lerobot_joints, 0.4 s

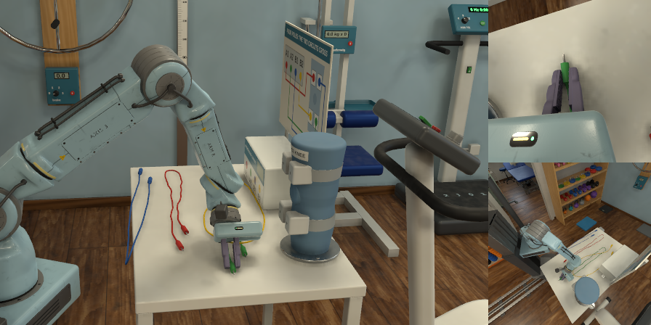R joints 58 49 17 108 -86 80 -43, 279 -414 14, -66 -31 -69, -43 90 0, 11. Torso joints 528. Base. Camera -817 -719 673, 91 23 -35, 26 -96 4
{"j1.pos": 57.9, "j2.pos": 49.0, "j3.pos": 17.0, "j4.pos": 107.9, "j5.pos": -86.0, "j6.pos": 80.3, "j7.pos": -43.5, "grip.pos": 15, "t1.pos": 528.1, "forward.pos": 0.0, "left.pos": 0.0, "turn_left.pos": 0.0}

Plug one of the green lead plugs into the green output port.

{"j1.pos": 57.7, "j2.pos": 47.8, "j3.pos": 17.0, "j4.pos": 109.2, "j5.pos": -86.9, "j6.pos": 79.4, "j7.pos": -43.8, "grip.pos": 0, "t1.pos": 527.9, "forward.pos": 0.0, "left.pos": -0.1, "turn_left.pos": 0.0}
